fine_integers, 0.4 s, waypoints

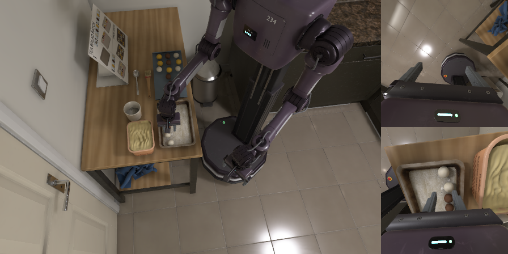R 474 -154 878, 1 -1 -100, 80 -59 1, 39. L 423 240 926, 0 0 -100, 0 -100 0, 110. Base. Camera 824 370 2014, -34 -35 -87, -73 68 1
47380,-15357,87845,27929,14097,84,3858,42308,24042,92552,-31377,-46,62,11000,0,0,0

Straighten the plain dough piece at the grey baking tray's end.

50350,-11534,87118,27971,14272,-8,3858,42340,24095,92515,-31380,-47,46,11000,-2,2,-3
